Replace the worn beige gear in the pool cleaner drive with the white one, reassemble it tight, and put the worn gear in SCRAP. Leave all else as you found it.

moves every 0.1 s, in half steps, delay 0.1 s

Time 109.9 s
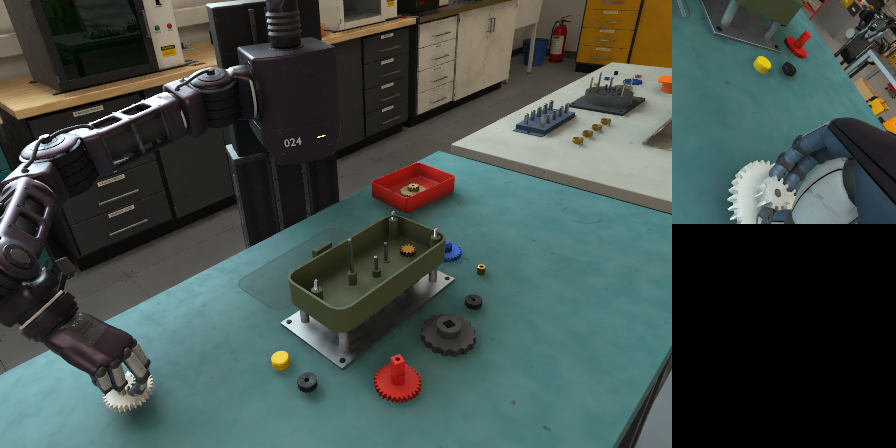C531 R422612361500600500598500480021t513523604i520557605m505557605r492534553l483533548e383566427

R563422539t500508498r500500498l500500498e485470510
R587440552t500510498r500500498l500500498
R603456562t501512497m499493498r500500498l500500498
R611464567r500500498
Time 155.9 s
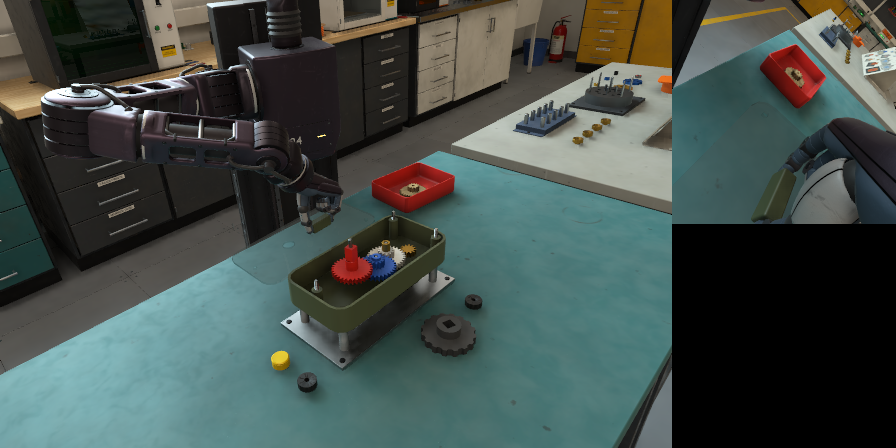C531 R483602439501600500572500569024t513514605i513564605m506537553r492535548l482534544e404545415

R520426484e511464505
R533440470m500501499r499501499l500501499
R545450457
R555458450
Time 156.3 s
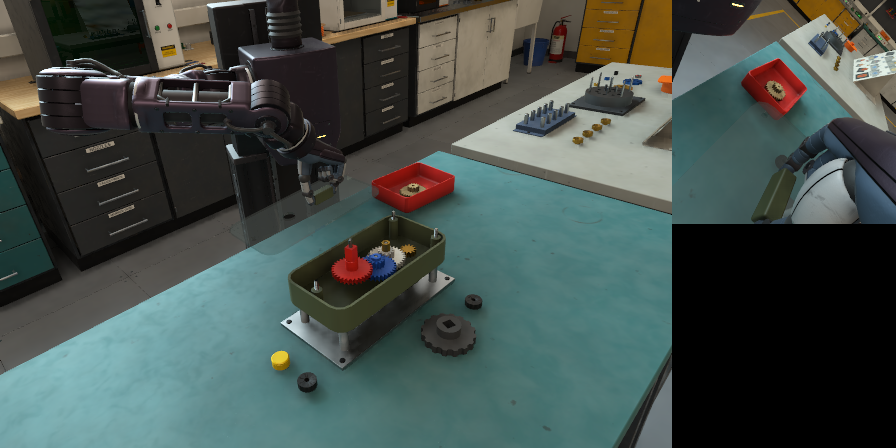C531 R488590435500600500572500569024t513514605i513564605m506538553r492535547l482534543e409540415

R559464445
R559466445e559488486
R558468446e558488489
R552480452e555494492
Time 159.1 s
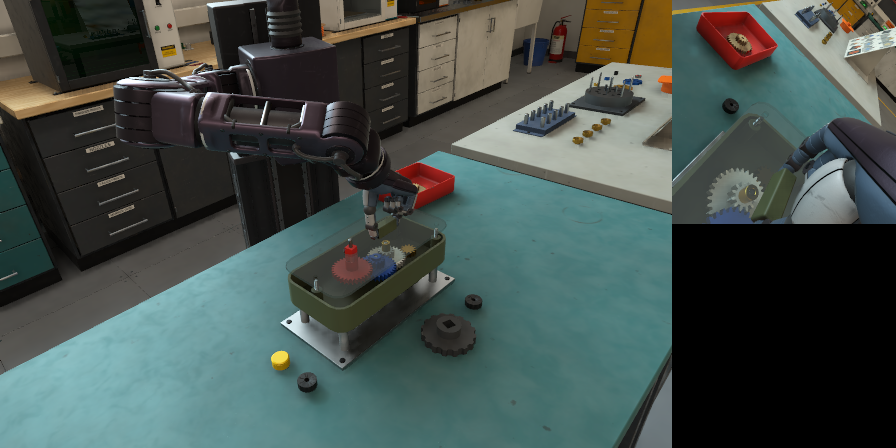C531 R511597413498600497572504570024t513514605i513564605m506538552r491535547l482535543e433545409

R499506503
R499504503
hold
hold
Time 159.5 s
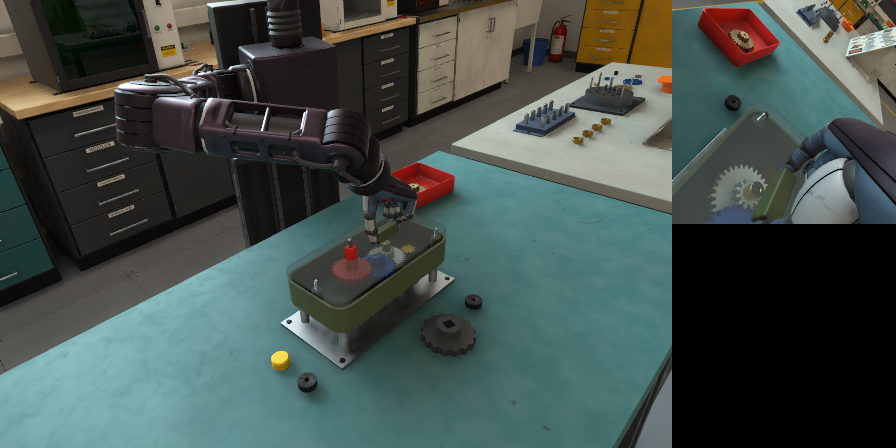C531 R511598413498600497572504570024t513514605i513564605m506538552r491535547l482535543e433546408

R502498503
hold
R502504503
R502514503
R501518502
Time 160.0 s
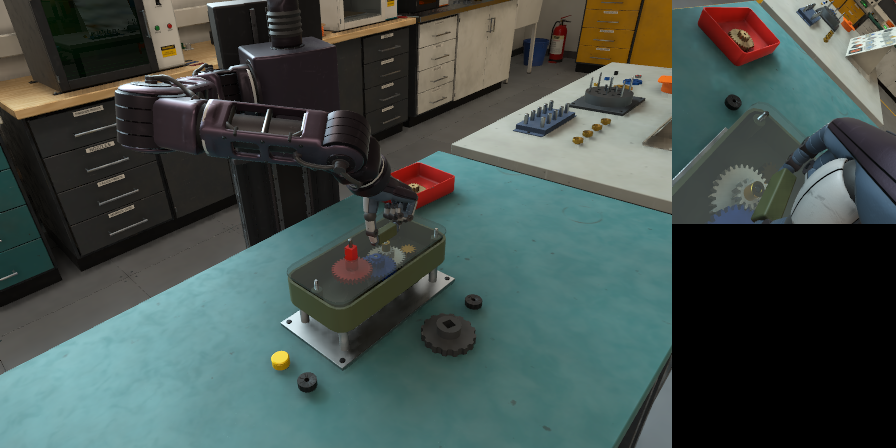C531 R511600413498600497572504570024t513514605i513564605m506538552r491535547l482535543e433546408

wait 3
Rt500506499i500495499
R501498502t500499500i500499500
Rt500498500i500502500
Rt500496500i500504500
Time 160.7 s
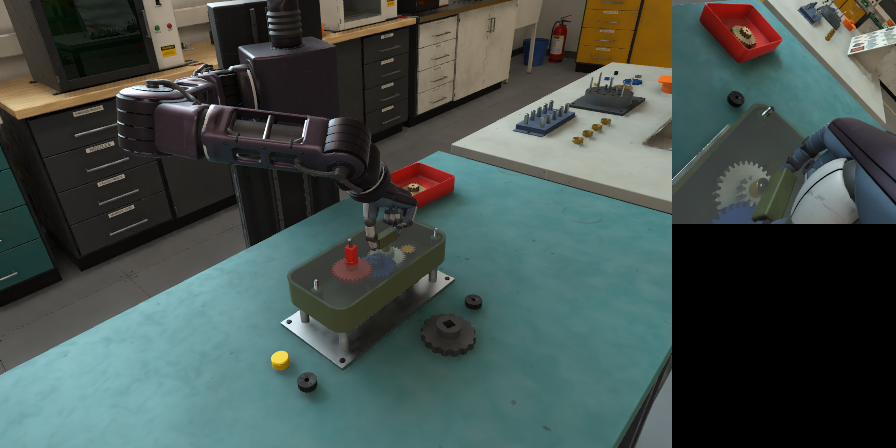C531 R511601412498600497572504570027t513512605i513565605m506538552r491535547l482535543e433547408

R501496504t500494500i500506500m500499502r500500501l500500501
R501488504t500495500m500499506r501498503l501498502
R502468503t500498500i500502500m500498506r500499505l500498504
R502452503m500499506r500499503l500499503
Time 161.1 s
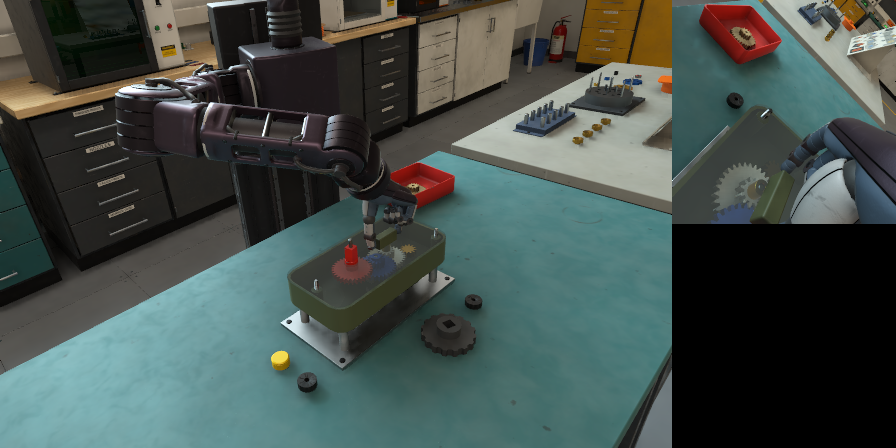C531 R511597413498600497572504570033t512508605i513570605m506536558r492534551l482533546e433546408

R502462503m500500504r500500502l500500502
Rm500500503r500500502l501500501
Rl501500501
R501500502m500500501l500500501
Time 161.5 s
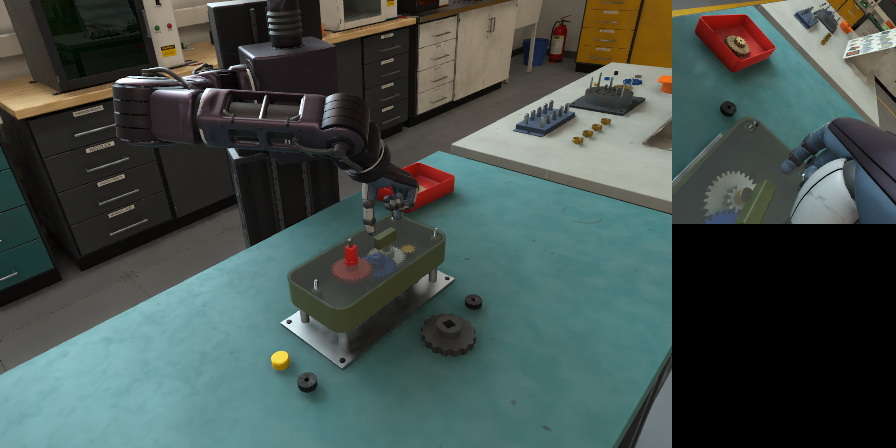C531 R511594413498600497572504570033t512508605i513570605m506536561r492534553l482533547e433544409

Rr500500502l500500501e501494502
Rl500500501
Rr500500502l500500501
Rl500500501
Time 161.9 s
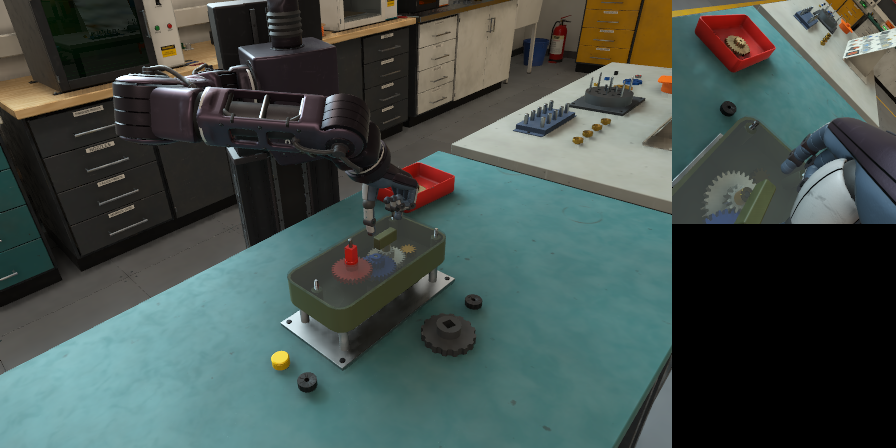C531 R511594413498600497572504570033t512508605i513570605m506536562r492534555l482533549e433543409

Ri500501501m500500501r500500501
Rt500496500i501506501m499501510
Rt500489500i504512501m498511529
Rt500484499i505516499m499537540l501500501
Rt500485498i506513498m500549532
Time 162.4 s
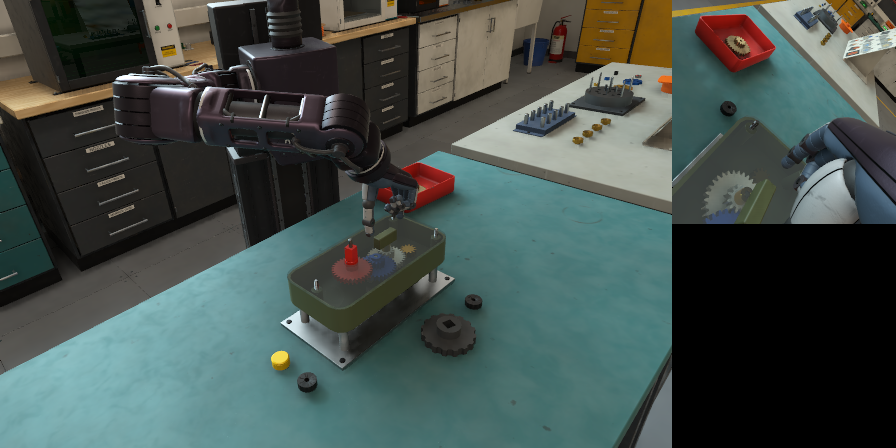C531 R511594413498600497572504570062t512496605i517585606m504556598r492534555l482533550e433543409

Rm501541515
Rm501524502
hold
hold
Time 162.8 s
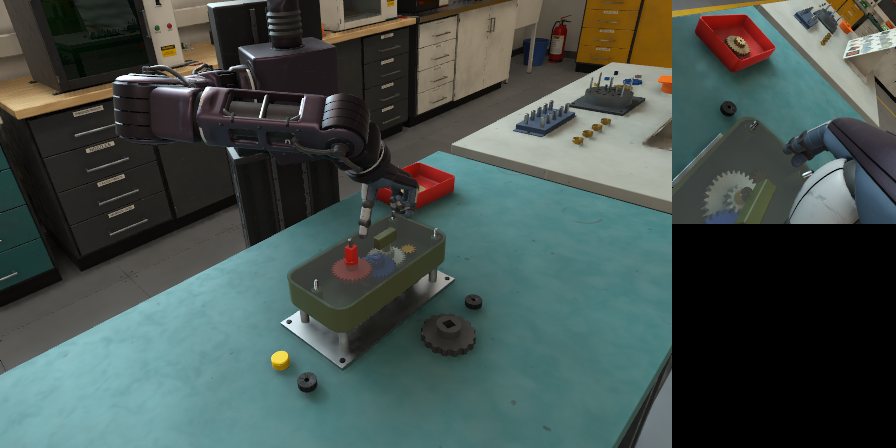C531 R511594413498600497572504570081t512490603i520589604m505589605r492534555l482533550e433543409

R513486498500504500500t500505501i500497501m501497500
R529478492500508500500t500517501i500488501m501488500
R562496481502518499500
R590526472502528499500t500513500i500489500m500488500
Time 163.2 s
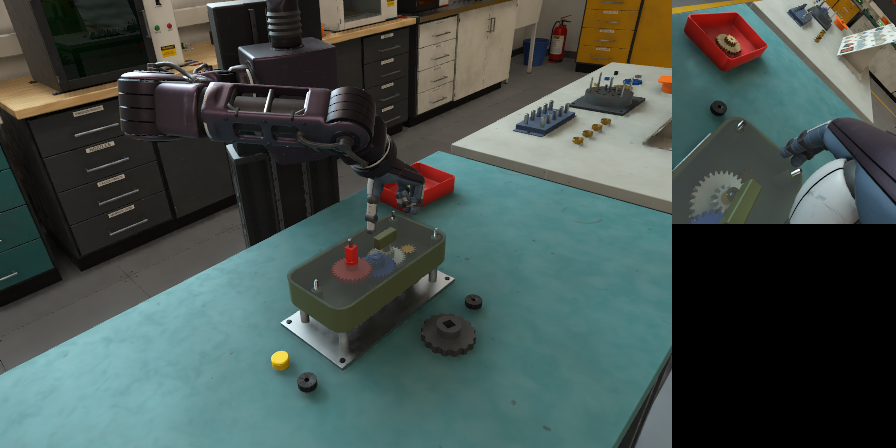C531 R516591411498600497575503565064t512503604i520579606m506580605r492534555l482533550e438543409

R609546464502534496500t500514500i500489500m500488500e590526504
R609554464502534496500t500509500i500488500m500488500e592532510
R597560468501530497500t500508500i500489500m500489500e585540514
R580568475501526497500t500506500i500501500m500499500e573548515
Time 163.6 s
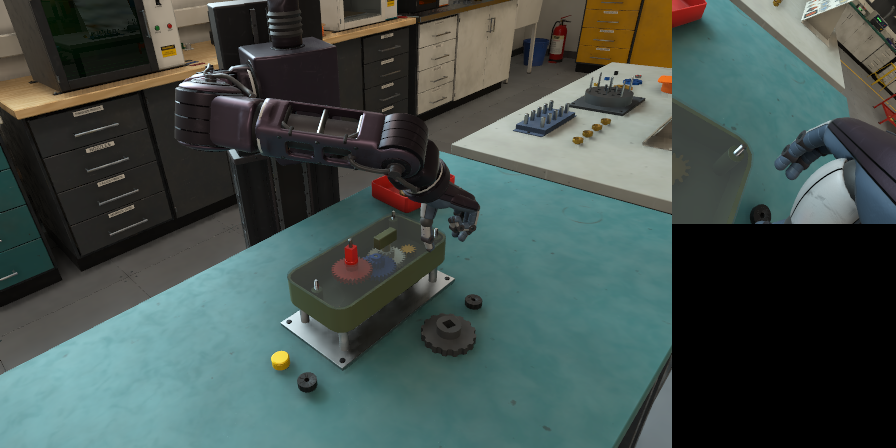C531 R539603403499600500589501546037t512515604i520565605m506565605r492534555l482533550e456549411

R554572483499518498500t500501500i500497500m500496500
R529570492499510498500t500502500
R509546499t500499500
Rt500503500
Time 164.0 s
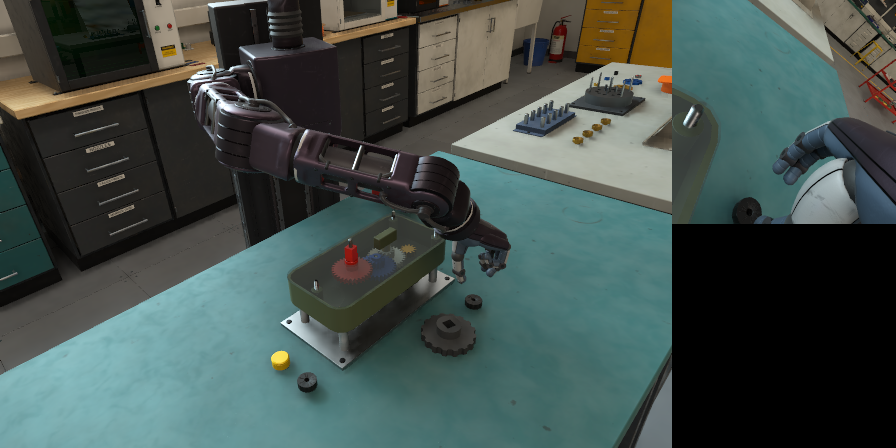C531 R544614401500600501592500540034t512517604i520564606m506563605r492534555l482533550e463558413

Rt500499500
hold
hold
R502524499
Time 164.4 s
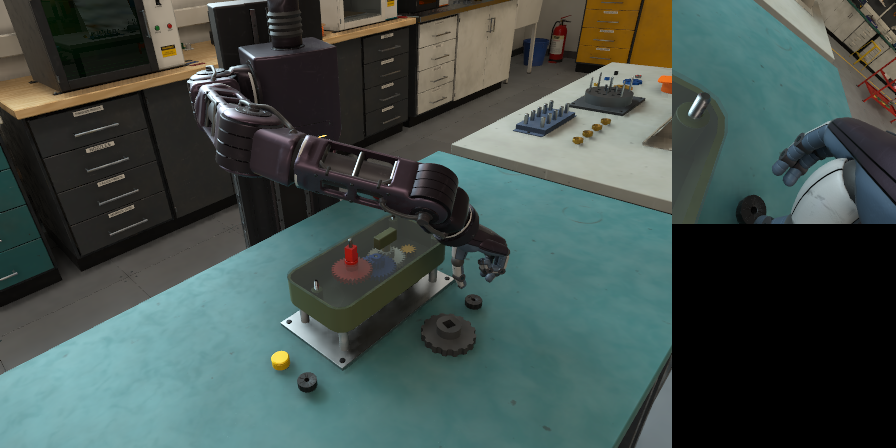C531 R544615401500600500592500540034t512516604i520563606m506563605r492534555l482533550e463558413

R503548498
R503552498
R502538499t500504500i500495500m500495500
R499522503
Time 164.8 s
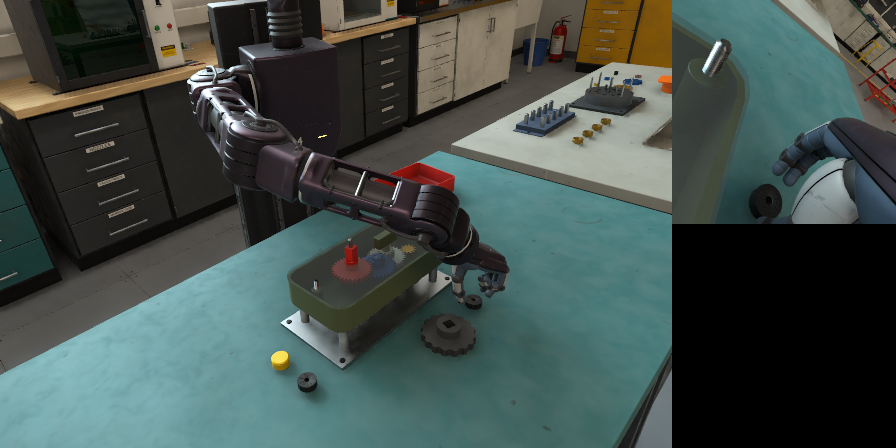C531 R545623400500600500592500540033t512517604i520562606m506562605r492534555l482533550e465564413

R499512503t500504500i500494500m500495500
Rt500504500i500494500m500494500
R501502502t500504500i500494500m500495500
Rt500504500i500494500m500494500
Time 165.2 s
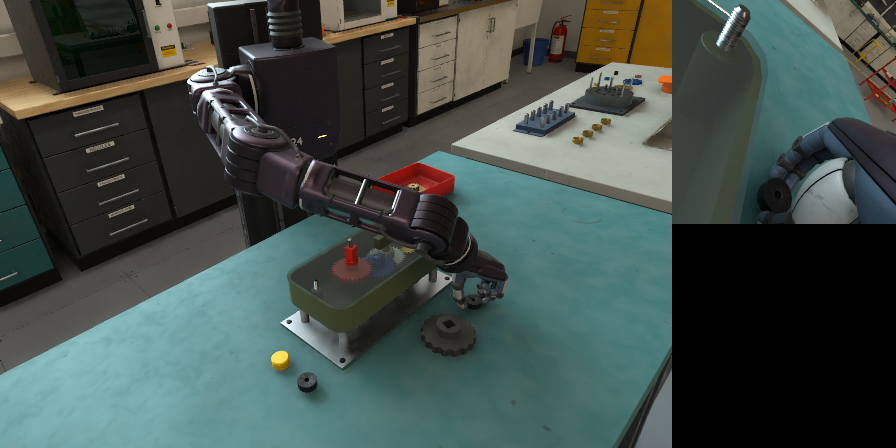C531 R544625400500600500592500540022t512520605i520555606m506555606r492534555l482533550e465566413

Rt500502499i500498499m500499499
Rt501508498i500497498m500497498r500500499l500500499
R499494503t501513497i499496498m499496498r500500497l500500498
R499484503i499495499m499495498
R499460506t501512497i499494499l501500498e495466496
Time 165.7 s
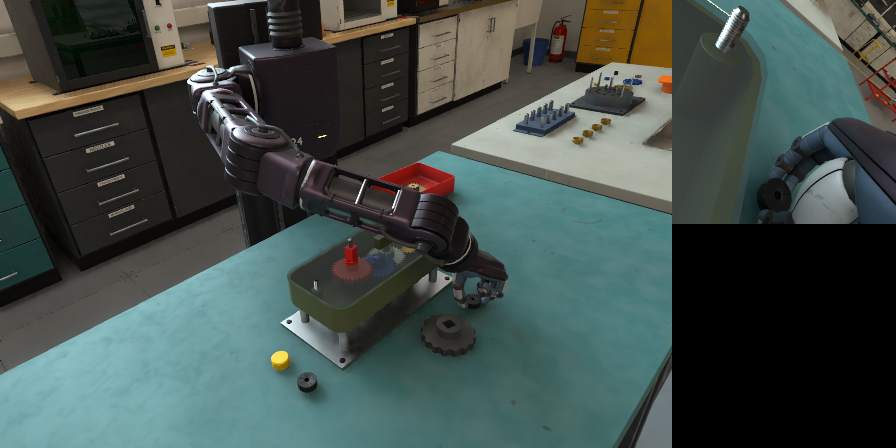C531 R544623401500600500592500540020t513522604i520555605m505554605r492534553l482533548e465565413

R494430509500498500500i499493498m500494498r500500498l501500498
R485404520500492500500r500500498
R474396537500486500500r500500498l500500498
R461398556500478500500e454428493
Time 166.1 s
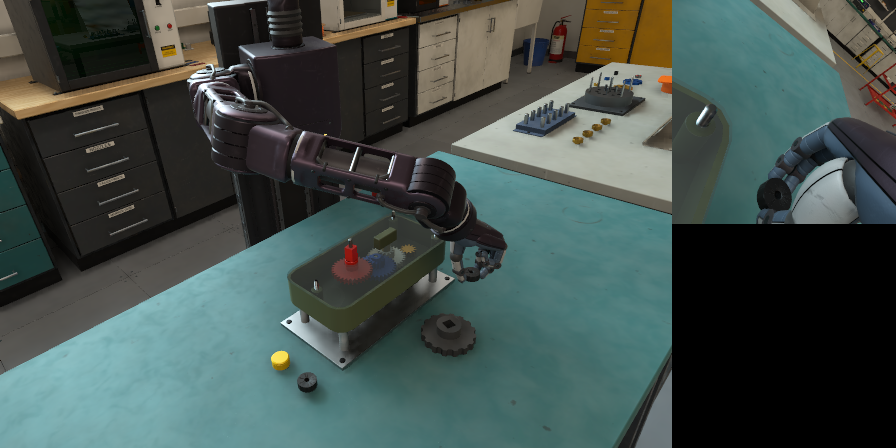C531 R542608404500600500590500544019t513522604i520554605m505554605r492534551l483533546e460553411

R449404571500472500500r500500498l500500498
R450432568500472500500
R463476549501480502500
R480506528501488502500r500501498l500501499
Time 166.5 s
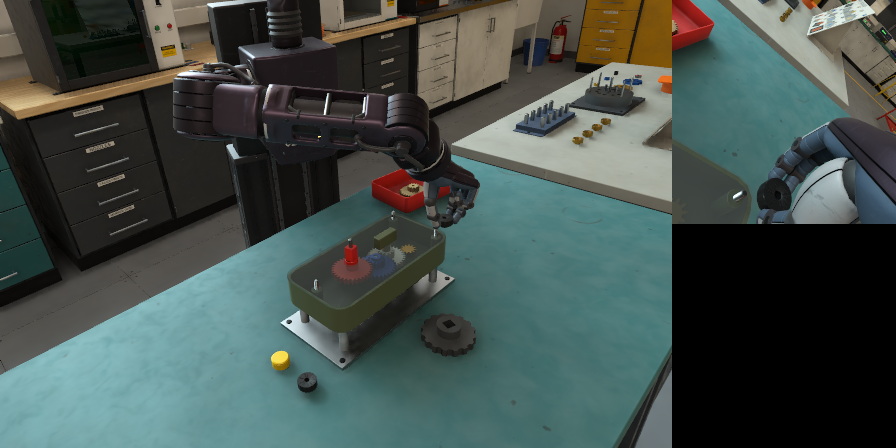C531 R533594416501600499581500558019t513522604i520554605m505554605r492534549l482533544e450544411

hold
hold
hold
R501506502
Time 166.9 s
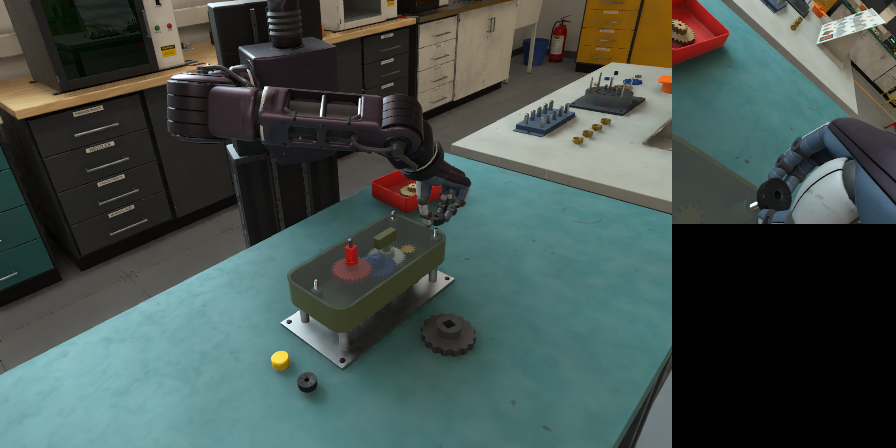C531 R532595417500600500580500560019t513522604i520554605m505554605r492534548l482534544e450544410

R501510502r499501499l500501499
R501512502
R502510503
R501510504
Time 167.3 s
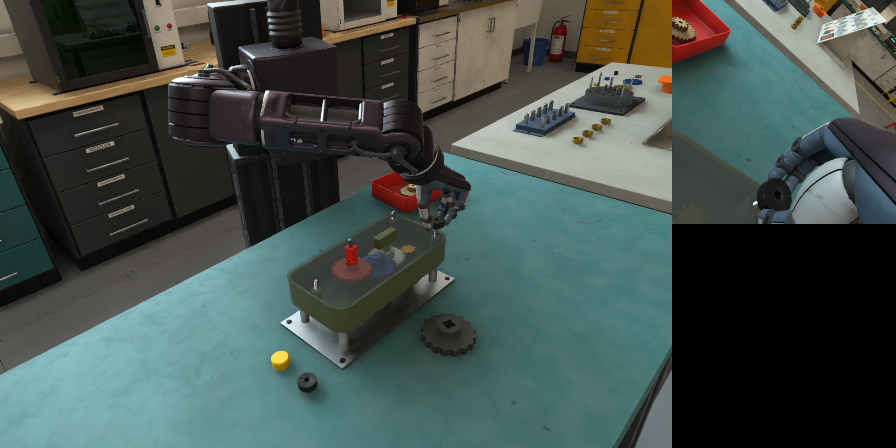C531 R532598417500600500580500560019t513522604i520554605m505554605r491535547l482535543e450546410

R499510503
hold
R501502502
hold
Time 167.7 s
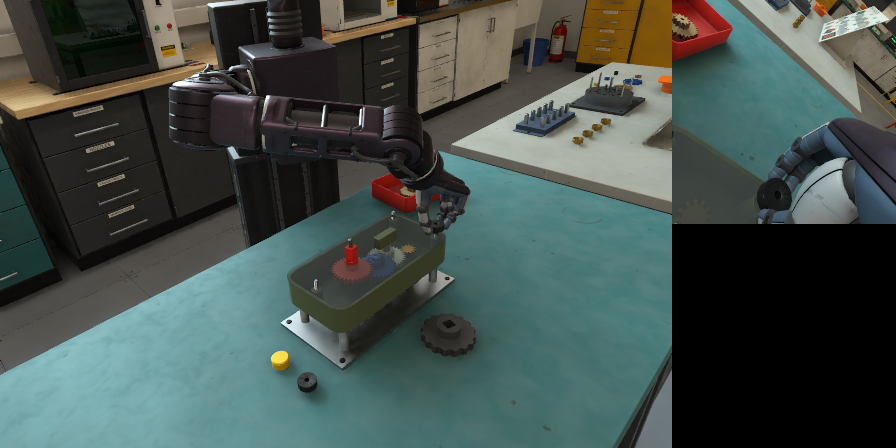C531 R532599417500600500580500560019t513522604i520554605m505554605r491535547l482535543e450547410

hold
R501502502
R501504502500508500500
R501504502498546501500e483456507
R499500503497582499500t500509498i499495499m500496499r500501500
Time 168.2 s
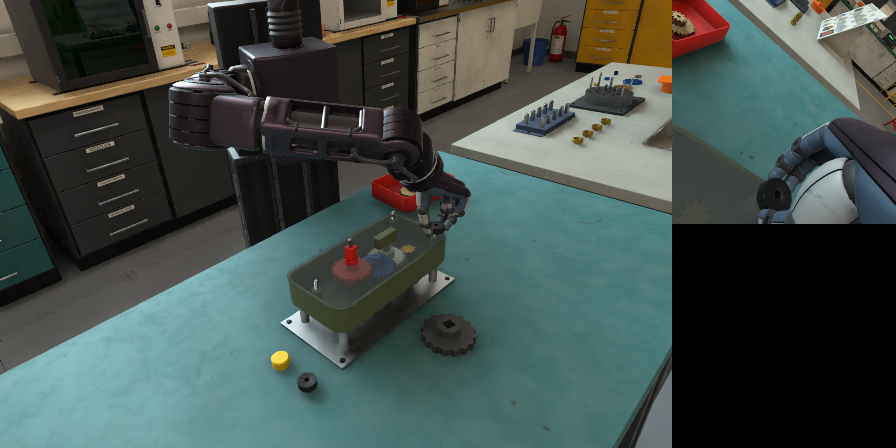C531 R532600417499600500586501551019t513522604i520554605m505554605r491535547l482535543e449544410

R498500504499568498500t500503500i500498500m500499500
R499500503502532499500t500499500i500501500m500501500r500499500
R501502502t501497500i500503500m500503500r500499500
Rt501495500i500505500m500504500
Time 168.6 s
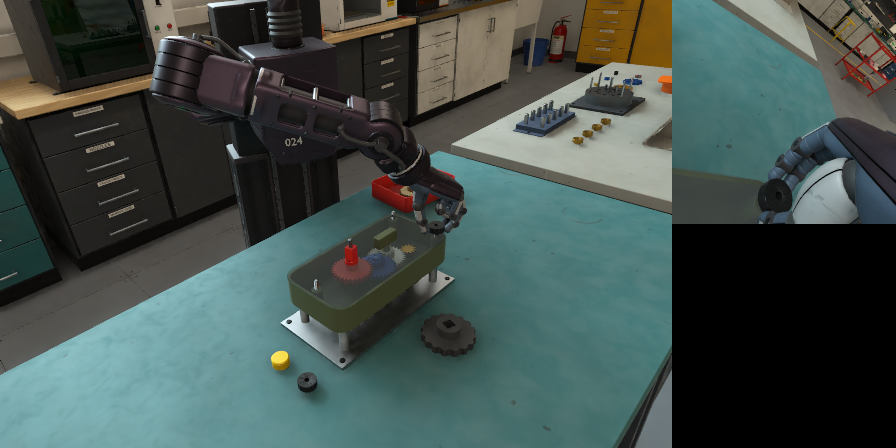C531 R532600417500600500597500523023t512520604i520556605m505556606r491535547l482535543e447534413

Rt501492500i500509500m500509500r500500503l500499503
Rt501496500i500506500m500507500r500499503
Rr500499506l501498505
Rl500500503
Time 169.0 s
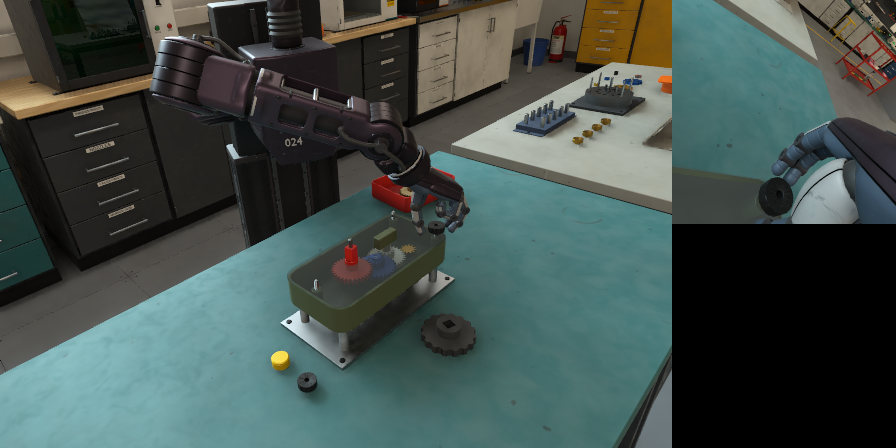C531 R532600417500600500597500523036t513515604i520563605m505564606r492534552l482533547e447534413

hold
R501500502500492500500r500500502l500500501
R502500503500454500500r500500502l500500501e504552485
R506500501500420500500
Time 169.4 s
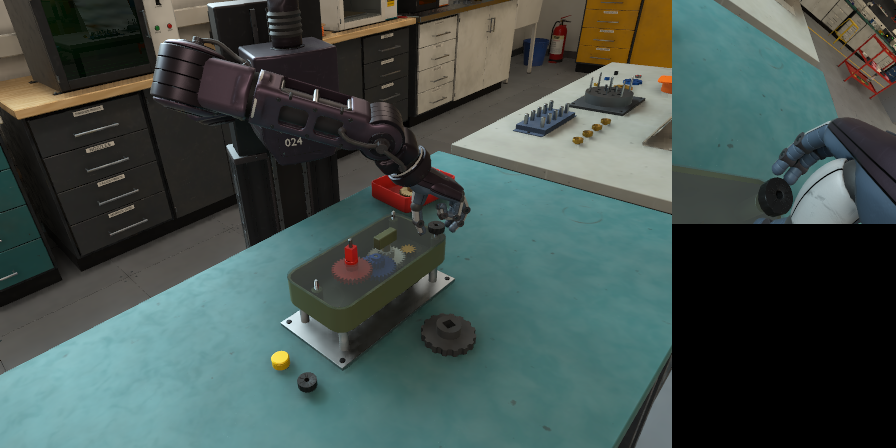C531 R532600417500600499591501541036t513515604i520563605m505564606r492534555l482534548e447538411

R532500497502430499500l500500501
R555500496
R536500507
R496500519
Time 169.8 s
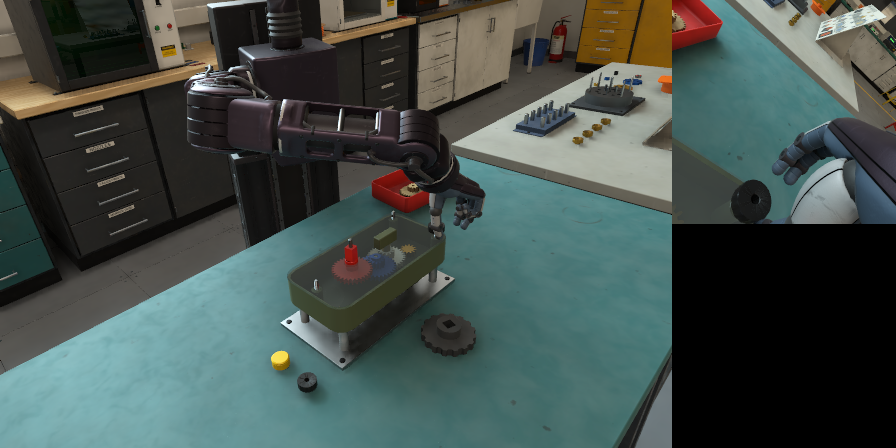C531 R539600417500600500580500560037t512515604i520563605m505564606r491534555l481534549e457549411

R472498526e472482495
R469500533e473480496
R478500542t508502501e477480499
R479500544t511506501
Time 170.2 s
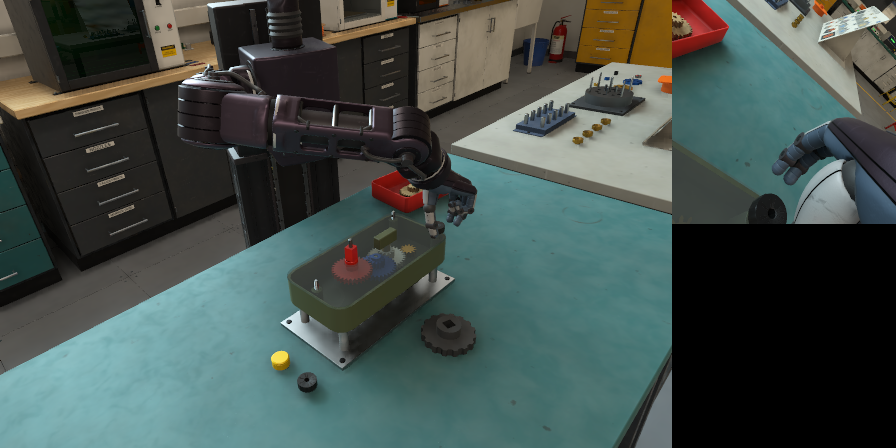C531 R534600421500600500580500560044t506507604i520563605m505564606r491534555l481534549e452545410

R457498508t511511501
R436500464t504507500
R459500451t499501500
R500500464t497499500
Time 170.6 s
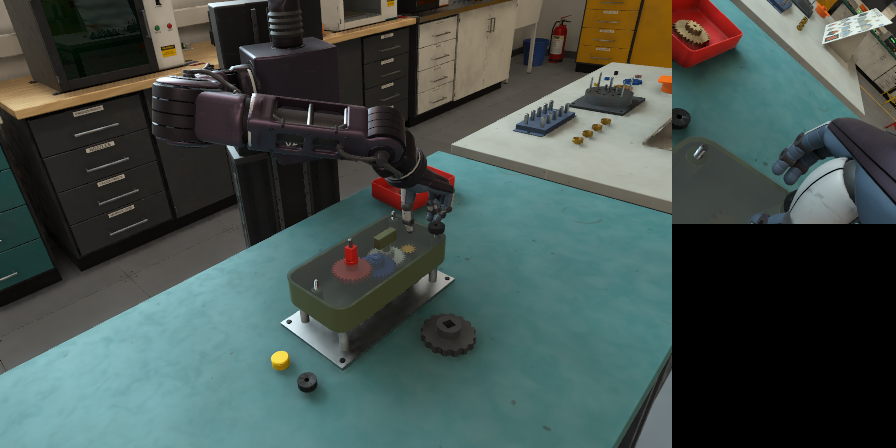C531 R525600418501600500580499560037t515516605i520563605m507568606r491534555l481534549e443546409

R530500472m499497499e531506503
R534502465m498493499e534506503
R524502457m497490498e528508502
R519502460m498490498
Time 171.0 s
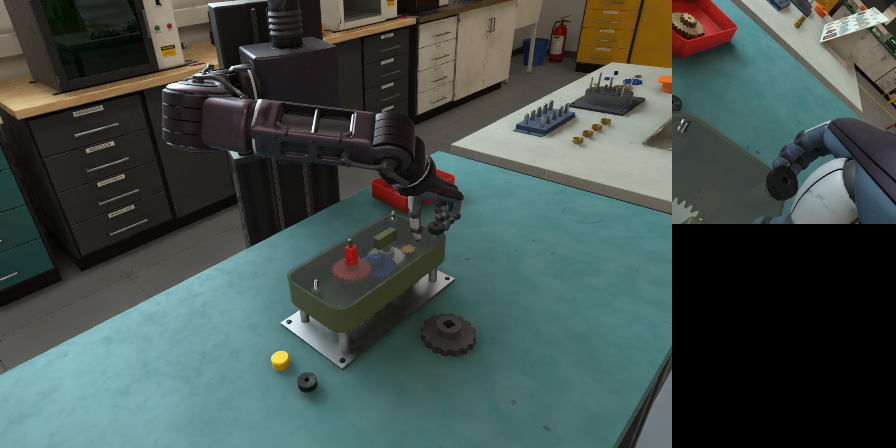C531 R530600412500600500580500560040t513515605i522572606m505563605r491534555l481534549e449548409

R544502497i498491499
R566500537i498489499m500501500
R546498553m501503501
R501498540i500500501e494482502
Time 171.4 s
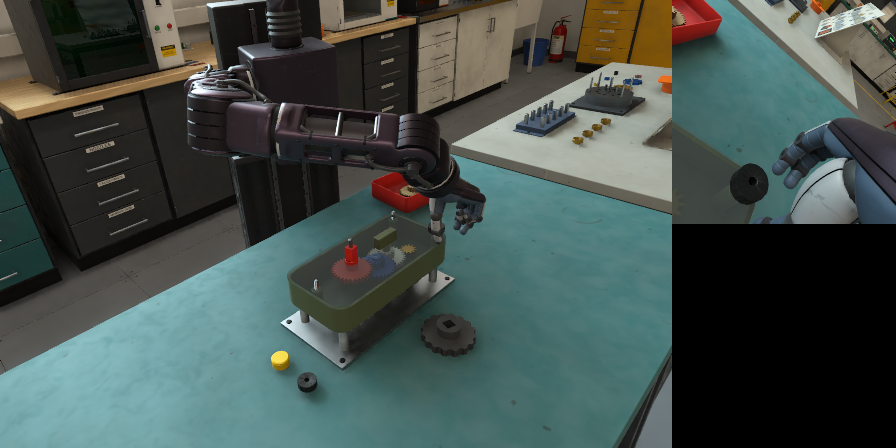C531 R539600416500600500580500560034t513515605i519562605m505562605r491534555l481534549e457549411

R471498532i500502500
R469500533
R476500543t509500500i500501500
R477500545t513505500
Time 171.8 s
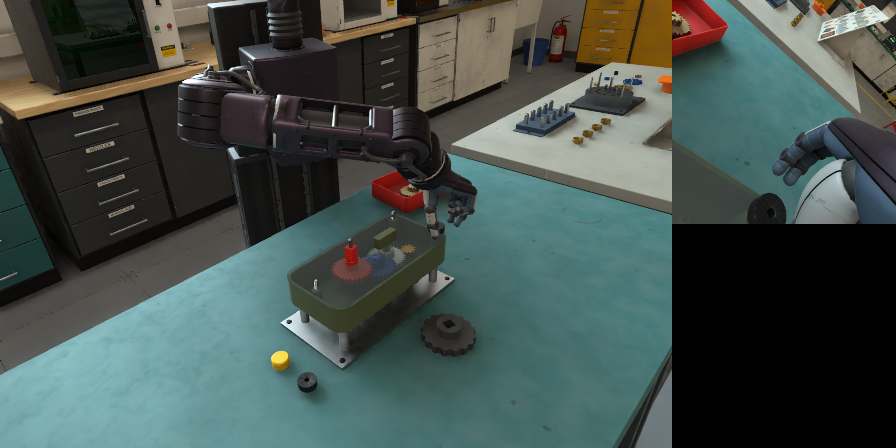C531 R534600421500600500580500560044t505507604i519564605m505563605r491534555l481534549e452545410

R458498509t513510500
R437498465t505507500e437502490
R458500449t499501500
R500500464t496499500
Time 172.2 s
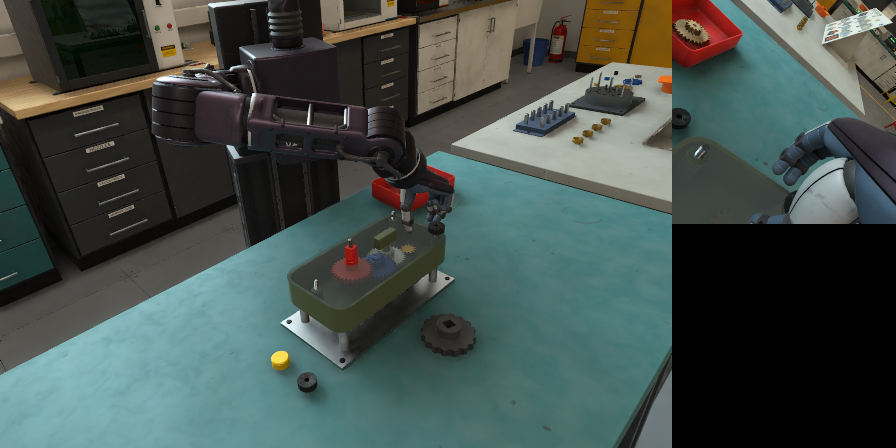C531 R524600418501600500580499560036t516516604i520564605m506566606r491534555l481534549e443545409

R530500472
R537502465m498495499
R526502456m497491498
R521502459m497490498
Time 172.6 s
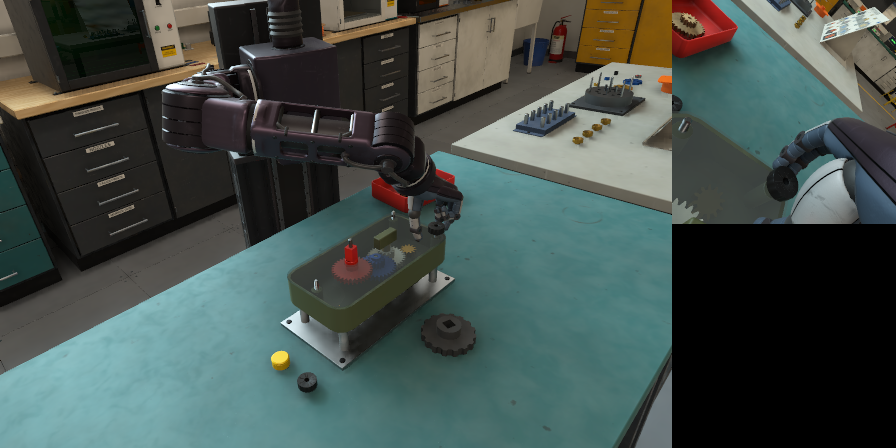C531 R530600413500600500580500560040t513515604i521571606m506565605r491534555l481534549e449548409

R542502498i498491499m498496499e546498510
R565502538i499489499m500501500
R543498553i500495500
R501498540i501500500m501502501
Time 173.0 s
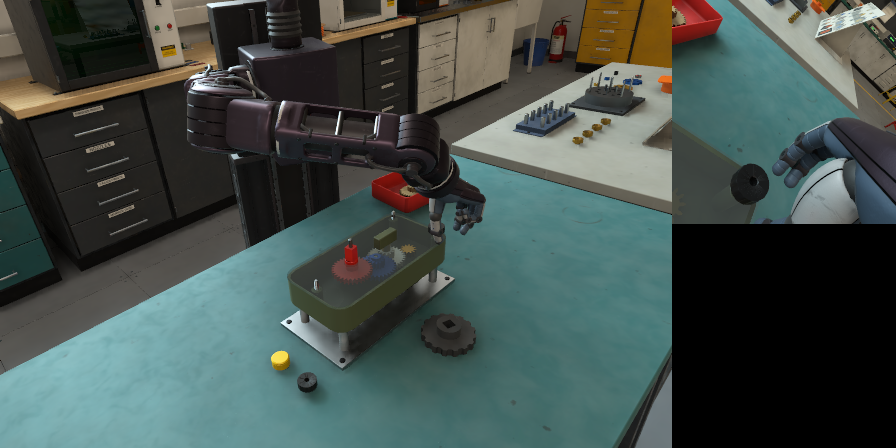C531 R539601416500600500580500560034t513515604i520561605m505563605r491534555l481534549e457548411

R472498529i500502500
R470500535i500502500
R478500542t509501501
R479498544t513505501
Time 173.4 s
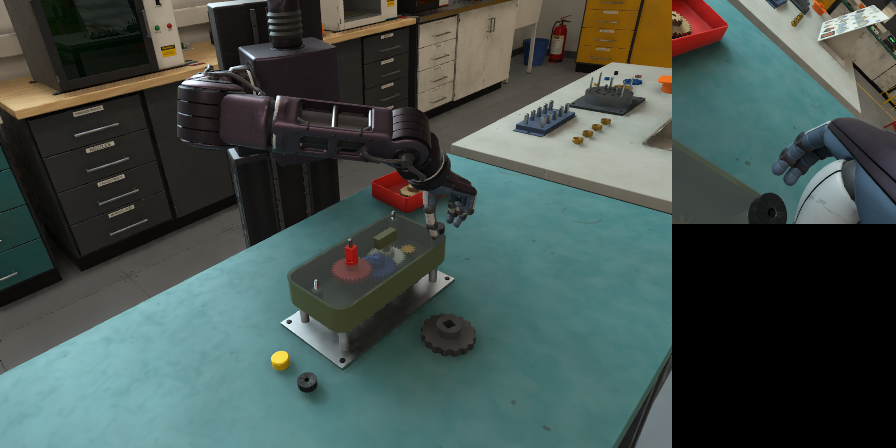C531 R533601422500600500580500560043t509507604i520563605m505564605r491534555l481534549e451546410

R458498509t512510501e459492494
R437500465t505507500e440500490
R459500451t499501500
R500502464t497499500
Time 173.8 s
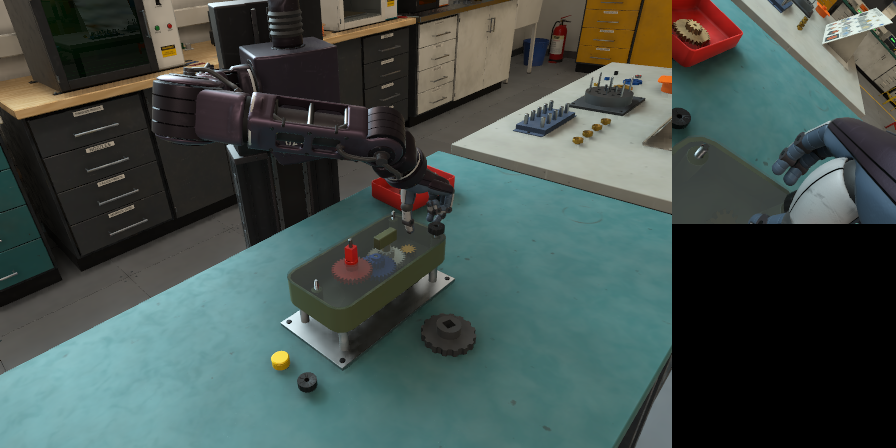C531 R525600418501600500580499560037t515516605i520563605m507567606r491534555l481534549e443545409

R530500472t497499500
R534502465t498499500m498494499
R524502457m497491498
R519502460m498491498
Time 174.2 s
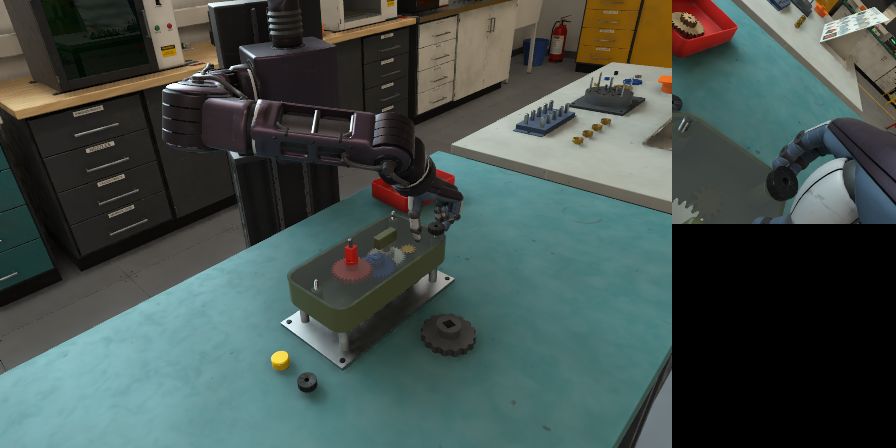C531 R530600413500600500580500560040t513515605i522571606m506565606r491534555l481534549e448548409

R543502495i498491500e550502509
R568500536i498489499m500501500e567494517
R558498543
R529498524i500499500
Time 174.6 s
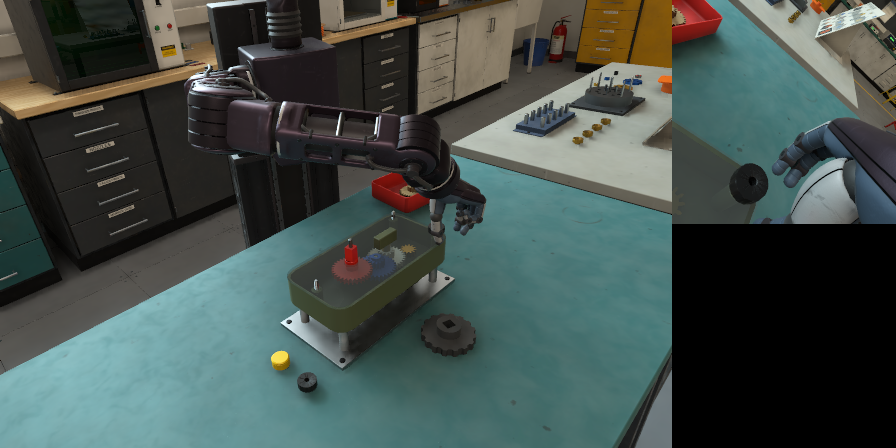C531 R540601416500600500580500560034t513515605i519561605m505563605r491534555l481534549e458548412

Ri500502501
hold
Ri500501500
R493498507
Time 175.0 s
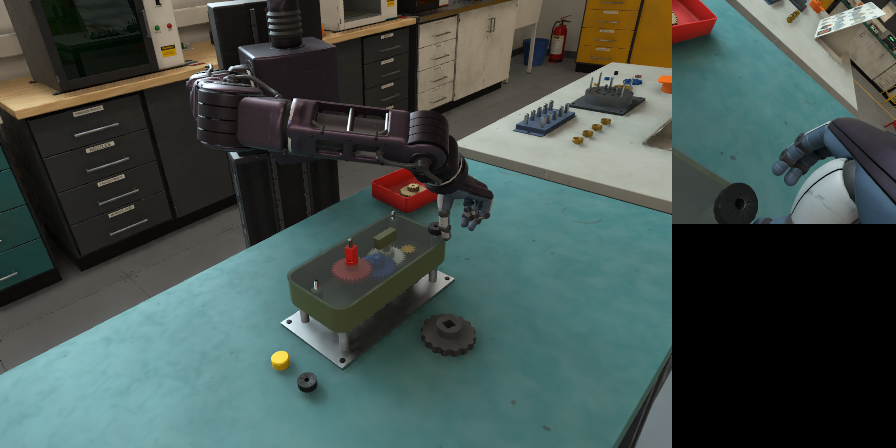C531 R540601416500600500580500560036t513515605i520563606m505563605r491534555l481534549e459548412

R480498516
R470500523
R470500530
R474500540
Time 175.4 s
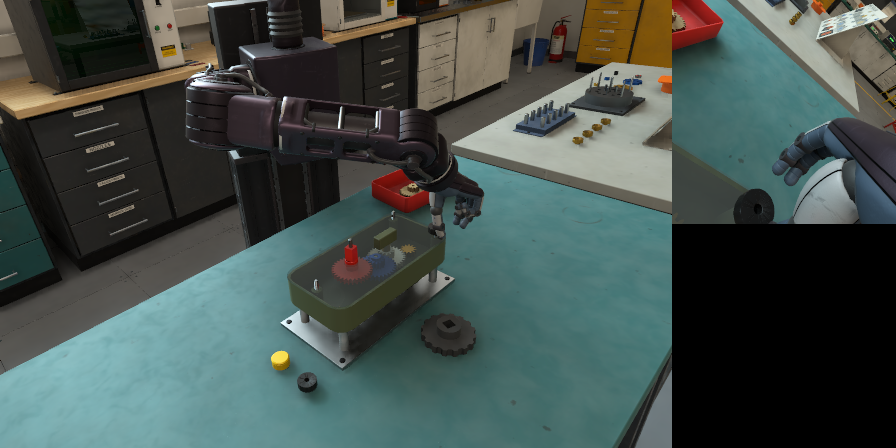C531 R536601419501600499580500560037t503513604i520563605m505563605r491534555l481534549e453547411

R480500548t511502500
R469498529t514508500e472486498
R444498485t511511499e444494492
R444500454t502504500e443506491
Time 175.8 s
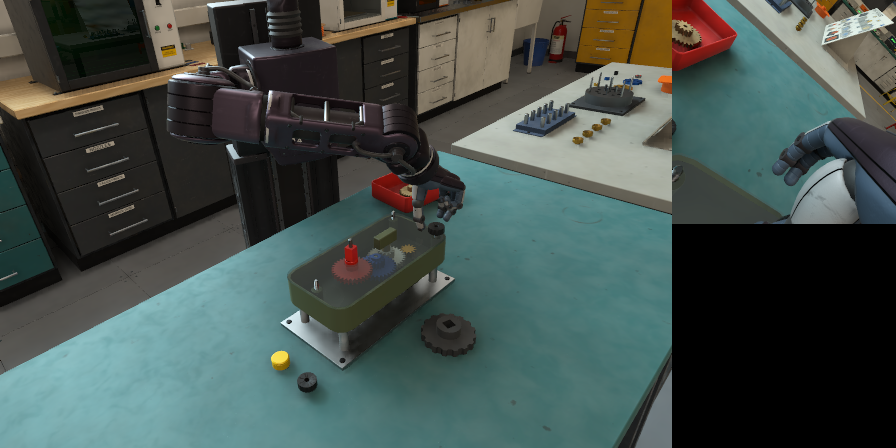C531 R529600423500600499580500560035t516515604i520563605m505563605r491534555l481534549e446544410

R479502456t498500500e484516494
R518502470t496499501e522514500
R533500470e533512502
R529502461m498492499e531508503
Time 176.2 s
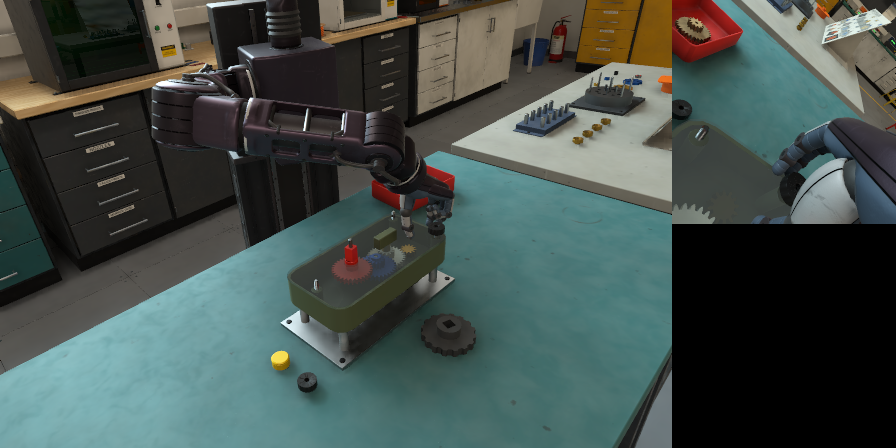C531 R528600416500600500580500561039t513515605i520564605m507570606r491534555l481534549e447547409

R519502453m498490499
R529502475m499492499
R558502518i498489500m499499500
R560500549i499491499m500502500
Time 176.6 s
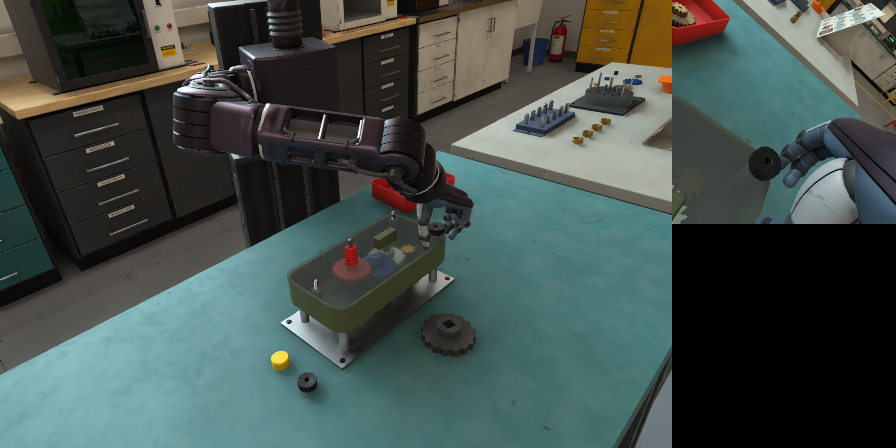C531 R537601413500600501580500560034t513515605i520563605m505561605r491534555l481534549e454549410

R523498547i500498500
R483498536i500501500
R468498531e472482495
R473500538t506500500e479480497
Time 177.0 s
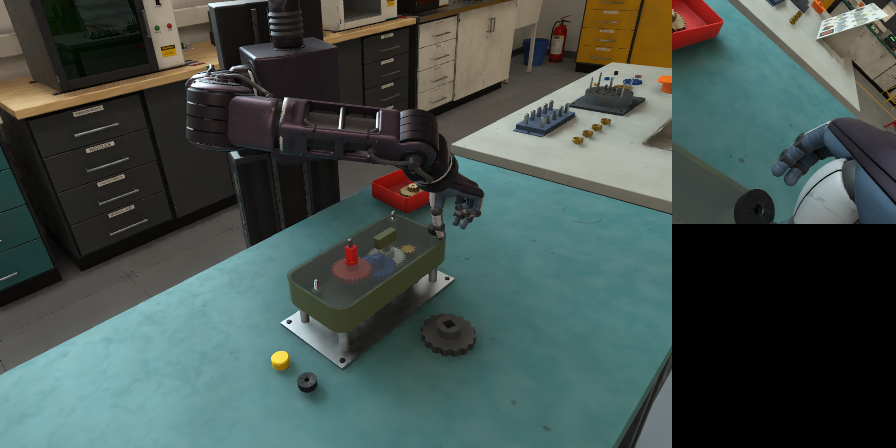C531 R536601419500600499580500560037t503514604i520563605m505563605r491534555l481534549e453547411

R480498548t512502500
R470498530t514507500
R443498484t510510499
R443502452t501503500
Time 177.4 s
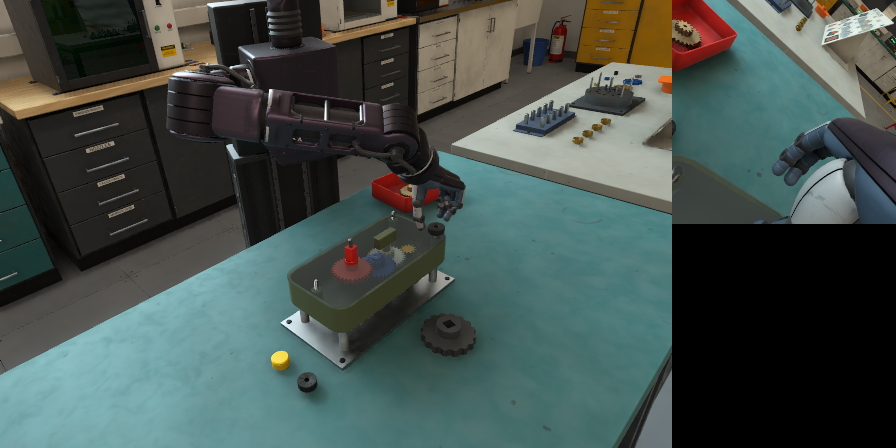C531 R526601421500600499580500560035t517516604i520563605m505563605r491534555l481534549e446544410

R479502456t497500500e485510496
R520500472t496499501
R535500469
R531502460m498493499
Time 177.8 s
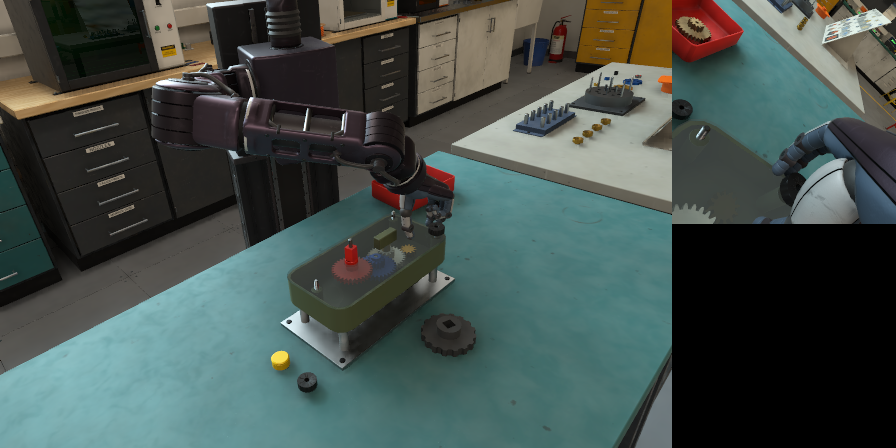C531 R529601415500600500579500561040t513515605i521567606m506569606r491534555l481534549e447547409

R517502454m498491499
R529502475m499492499
R558502518i498489499m499498500e558500514
R560500549i499491499m500501500e552490515
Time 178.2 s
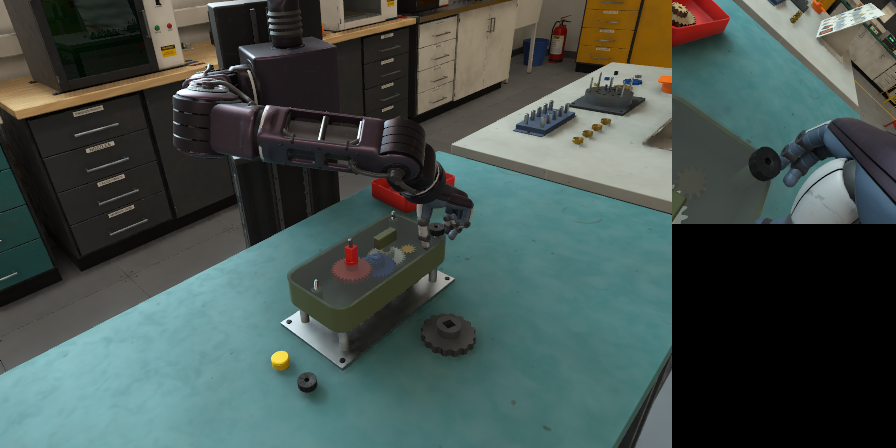C531 R535601412500600501580499560035t513515605i520564605m505561605r491534555l481534549e454549410

R523498547i500498500m500503501e515482507
R483498536i501501501e481484496
R468500531500500500500m500501500
R473498538t506500500
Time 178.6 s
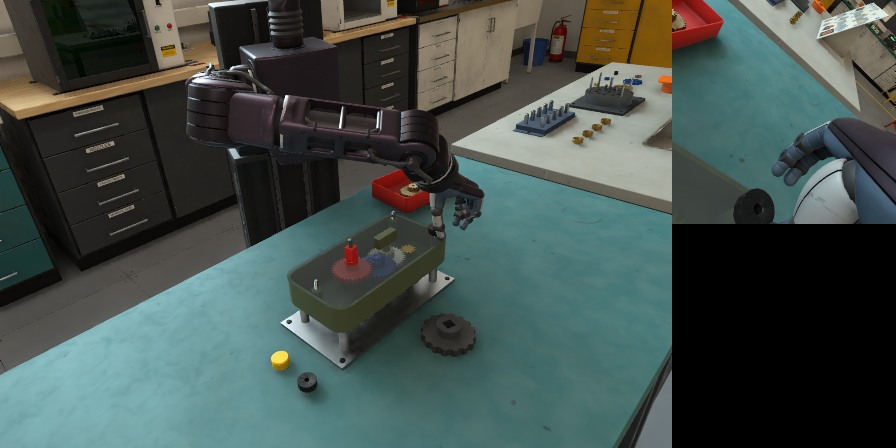C531 R536601419500600499580500560037t503513604i520563606m505563606r491534555l481534549e454546411

R480498548t512502501i500501500
R470498528t513507500
R443500484t510510499
R444500454t501503500e444510490
